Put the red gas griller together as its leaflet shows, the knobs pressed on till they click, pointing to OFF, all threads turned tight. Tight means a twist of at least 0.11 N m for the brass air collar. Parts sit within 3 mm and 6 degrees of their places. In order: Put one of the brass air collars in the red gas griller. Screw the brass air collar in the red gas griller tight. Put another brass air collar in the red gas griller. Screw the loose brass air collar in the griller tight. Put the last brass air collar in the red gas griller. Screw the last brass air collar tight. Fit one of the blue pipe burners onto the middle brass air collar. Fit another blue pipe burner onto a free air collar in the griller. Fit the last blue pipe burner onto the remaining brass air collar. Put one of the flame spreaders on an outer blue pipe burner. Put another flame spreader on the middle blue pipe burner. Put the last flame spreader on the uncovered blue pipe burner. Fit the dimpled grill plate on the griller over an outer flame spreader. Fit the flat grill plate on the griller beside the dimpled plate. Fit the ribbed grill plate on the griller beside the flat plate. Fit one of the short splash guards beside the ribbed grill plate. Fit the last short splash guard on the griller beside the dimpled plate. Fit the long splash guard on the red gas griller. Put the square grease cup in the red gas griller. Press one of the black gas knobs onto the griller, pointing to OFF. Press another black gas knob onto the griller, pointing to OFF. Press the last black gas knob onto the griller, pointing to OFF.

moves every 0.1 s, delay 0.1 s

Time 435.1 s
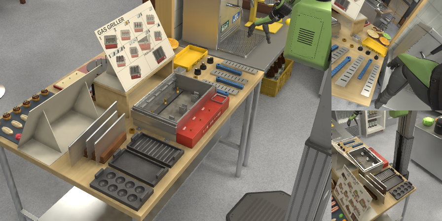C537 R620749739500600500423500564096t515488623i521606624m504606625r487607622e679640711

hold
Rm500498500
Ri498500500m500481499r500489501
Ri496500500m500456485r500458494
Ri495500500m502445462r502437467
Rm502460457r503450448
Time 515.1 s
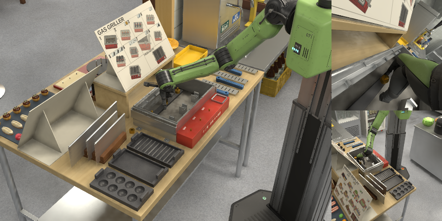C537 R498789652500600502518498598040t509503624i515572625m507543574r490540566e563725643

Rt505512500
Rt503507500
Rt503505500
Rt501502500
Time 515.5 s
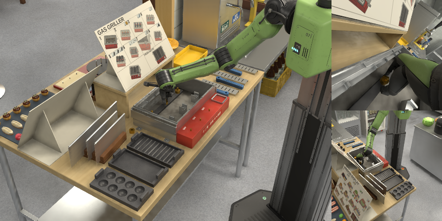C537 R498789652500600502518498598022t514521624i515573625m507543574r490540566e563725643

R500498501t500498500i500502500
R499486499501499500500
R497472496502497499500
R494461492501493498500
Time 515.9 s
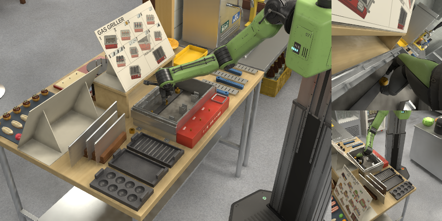C537 R497785652500600503517497598024t515520624i515574625m507543574r490540566e564725644

R489458488500489497500
R486462485498486496500
R484470483497484496500
R483477482496483496500
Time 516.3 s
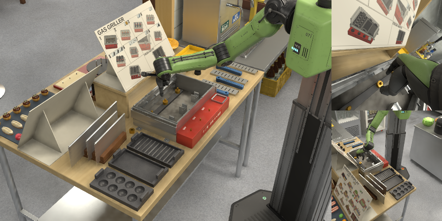C537 R493769647504600503500497600024t515520624i515574625m507543574r490540566e561722646

R483482481496483497500
R484486481496482498500
R484489482497482498500
R485492483497482499500
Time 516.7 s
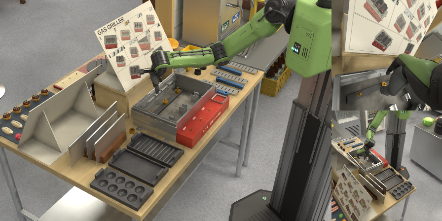C537 R486762639508600499475503597024t515520624i515574625m507543574r490540566e557720644

R484494482497483500500
R485495482498482500500
R485496482498482500500
R485497481498482501500
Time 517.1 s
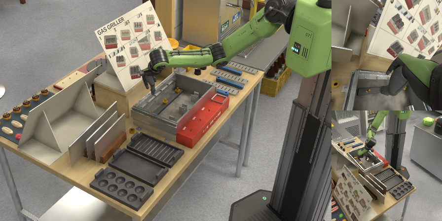C537 R480759632510600499450506587024t515520624i515574625m507543574r490540566e555720641

R485499481499482502500
R486501482499482502500
R485501482499483502500
R485503481500483502500
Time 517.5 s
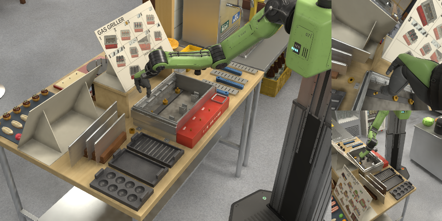C537 R473759625508600499430506571024t515520624i515574625m507543574r490540566e555720638

R485504481500482503500
R486506482501482503500
R486508482501482503500
R486511481501482504500
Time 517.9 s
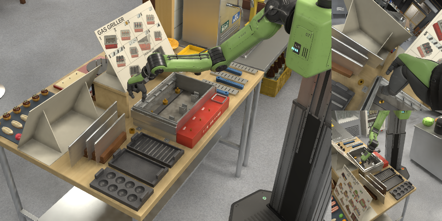C537 R467761617505600502413503550024t515520624i515574625m507543574r490540566e554721634

R486514482501483504500
R487522483501485503500
R490526487500488503500
R495519492500493502500
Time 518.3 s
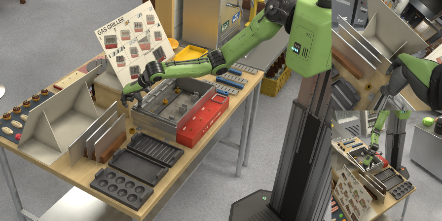C537 R461768610500600504404499528024t515520624i515574625m507543574r490540566e554722629

hold
hold
hold
hold
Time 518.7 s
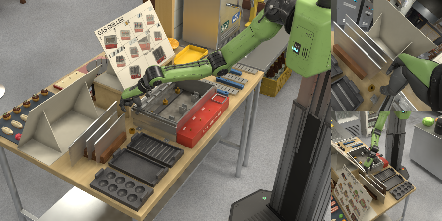C537 R460771609498600504403497524024t515520624i515574625m507543574r490540566e554723628

hold
R499500500500500500500
hold
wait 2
R500513499500497501500t500503500i500498500
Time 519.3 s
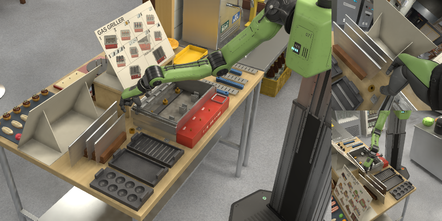C537 R460771609498600504403497524024t515520624i515574625m507543574r490540566e554723628

R501527499499495502500t501508499i501493499m500500498r500500498
R502534499499494503500t500503500i500498500m499500500r500500499
R501533499499494503500t500498500i500501500r500500501
R501533499499495503500i500503501m500500501r500500501
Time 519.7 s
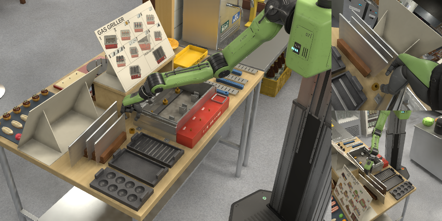C537 R460782608495600503402495517018t515524624i515571625m506543573r490540565e556724627

R500531499499496502500
R500527500499496501500
R500521500500497501500t500504500i500496500
R501513500500498500500t500512500i500488500
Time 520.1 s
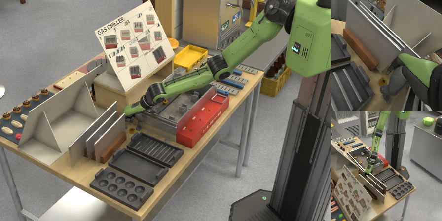C537 R460795608493600501401493511023t515521624i515573626m506543574r490540566e555725624

R500506500t500512500i500488500
Rt500502499i500497499
Rt501508497i501492497m500500499r500500498
Rt502516495i503485495m500500497r500500497
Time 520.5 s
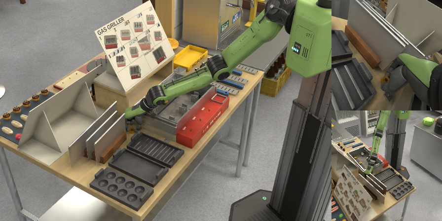C537 R460797608493600501401493510012t515528624i515566626m506543574r490540566e554724622

Rt502520494i503481494r500500497
Rm500500497r500500497
Rt501520494i502481493m500500497r500500497
R500499500t502520494m500500497r500500497
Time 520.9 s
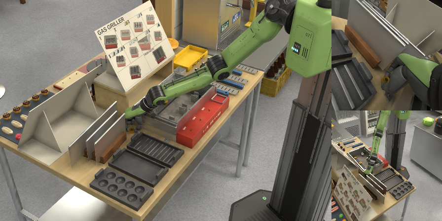C537 R460797608493600501401493510009t515530624i516564625m507544570r490540562e554724622

R500491500500501500500m500500497r500500497
R500481500500502500500m500500497r500501497
R500473500500503500500
R500468500500504500500m500500497r500501498
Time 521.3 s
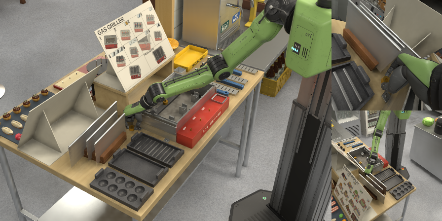C537 R460792608493600501401493512009t515530624i515564625m507544566r490541558e556725624

R501464500500505500500
R501461500500506500500
R503462504500507499500m500501498r500501499
R505466508500509498500
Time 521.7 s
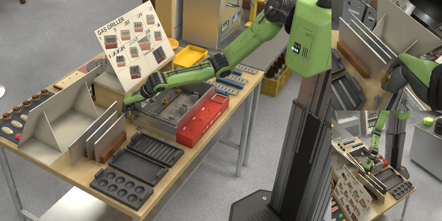C537 R460777609493600502402493520009t515530624i515564625m507544564r490542557e557725629

R509471514500513497500
R512477519499516496500
R514484522499518496500
R514488522499519496500
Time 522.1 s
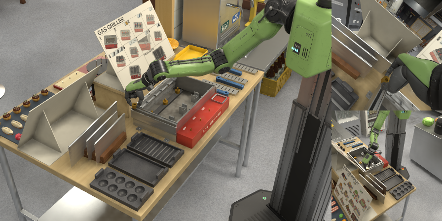C537 R465765615497600502408497539010t515530624i515564625m507545563r490543556e557724634

R514491522499519496500
R514493522500519496500
R514495522500518497500
R514496521500518498500
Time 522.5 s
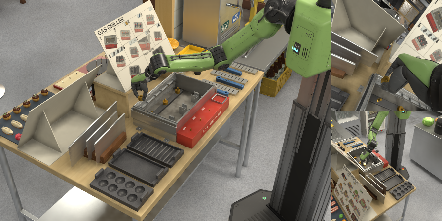C537 R471762624503600501422502563010t515530624i515564625m507545563r490543556e557722638

R514498521500519498500
R514499522501519498500
R515499522502518498500
R515500521502518499500
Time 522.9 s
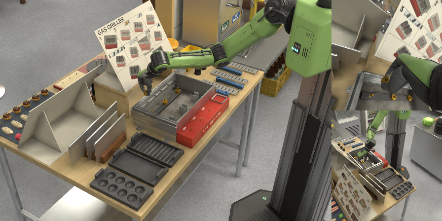C537 R477761633505600500442503582010t515530624i515564625m507545563r490543556e557720642

R514501521502519500500
R515502521502519501500
R515503521503519501500
R515504521503518502500
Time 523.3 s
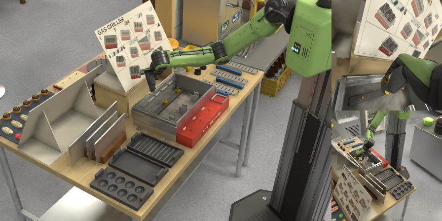C537 R483762642505600501467500594010t515530624i515564625m507545563r490543556e558720645

R515506521504518502500
R516508521504518502500
R515514520504517502500
R513517518503515503500
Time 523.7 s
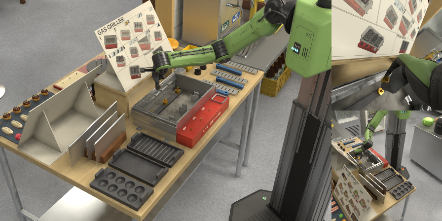C537 R489765651502600505493495600010t515530624i515564625m507545563r490543556e559719648

R508513511502509502500
hold
R501500500
R501499499500500500500
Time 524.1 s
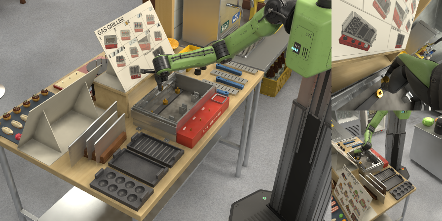C537 R491770655501600507504493600010t515530624i515564625m507545563r490543556e561720649

R500499500
B500500502
B500500512
B500500529
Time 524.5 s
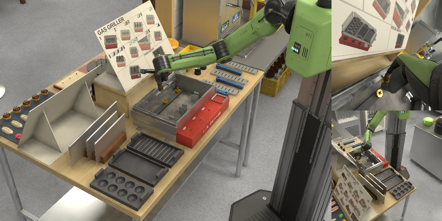C537 R491770654501600507504493600010t515530624i515564625m507545563r490543556e561720649

R500499498 B500500546
R500499497 B500500553
B500500549
B500500535
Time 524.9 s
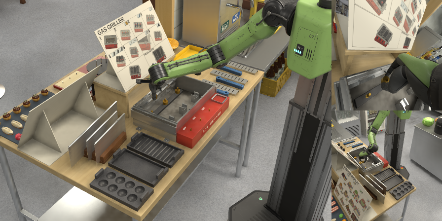C537 R485770636500600507492493599010t515530624i515564625m507545563r490543556e554720639

hold
R501500502
R500500502
hold
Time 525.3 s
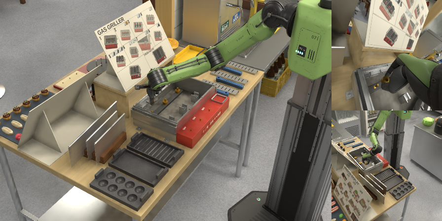C537 R482770627499600507486493599010t515530624i515564625m507545563r490543556e551720633

hold
hold
hold
R500502500
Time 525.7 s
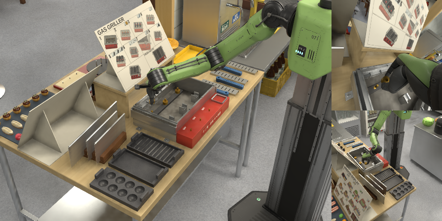C537 R482770627499600507486493599010t515530624i515564625m507545563r490543556e551720634

R499513502499500500500
R498524503498500500500
R499526503498500500500
R499521502498500500500
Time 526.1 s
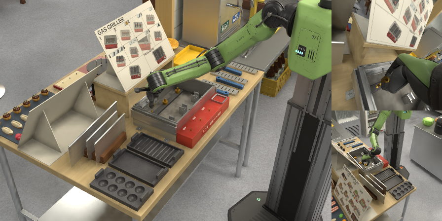C537 R481776628500600505486495599010t515530624i515564625m507545563r490543556e552721633

R500514501
R500507500499499501500
R500504499t501520493
R500504499
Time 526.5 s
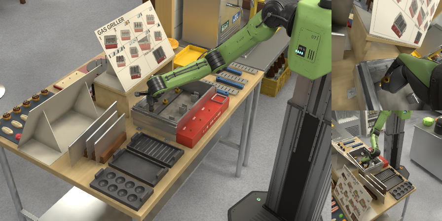C537 R481782628499600503486497599010t515530624i515564625m507545563r490543556e552722631

R500504500
R500504500500500500500
hold
hold
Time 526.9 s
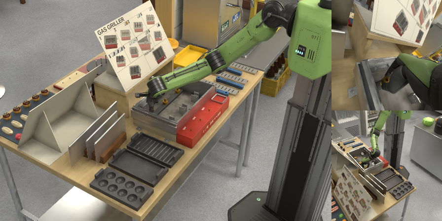C537 R481784628499600503485497599009t514530624i515564625m507545563r490543556e553722631

R500499500500500500500
hold
R500500500t503522492i504479492
R500504500t503523492i504478492
R500508500499500500500t503524491
R500511500499500500500i503477491
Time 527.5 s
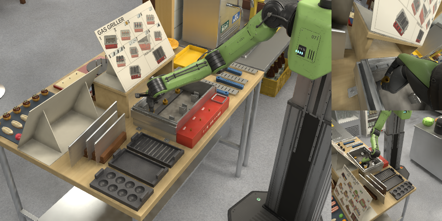C537 R481784628499600502485498599009t514530624i516564625m507545563r490543556e553722631

R500510500499500500500t502518494i502483494
R500507500t501506499i501494499
Rt500499500i501501500
R500501500500500500500t500498500i501502500
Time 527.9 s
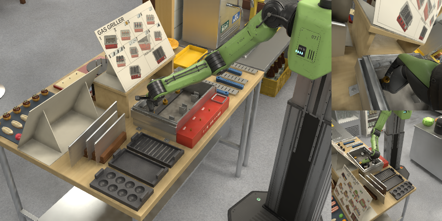C537 R481788628500600501485499599010t514530624i515564625m507545562r490543556e553723629

Rt500497500i500503500
Rt500497500i500504500
Rt501495500i500504500m500499505r500498504
Ri499503500m500499506r500499505
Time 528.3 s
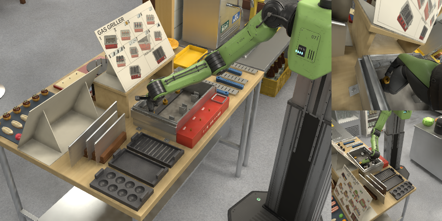C537 R481788628500600501486499599015t514526624i516567625m507545562r490543556e553723629

Ri499504500m500501507r500500506
Rm499500506r500499506
R500500500500499500500m499500505
R499500499500495500500r500499503
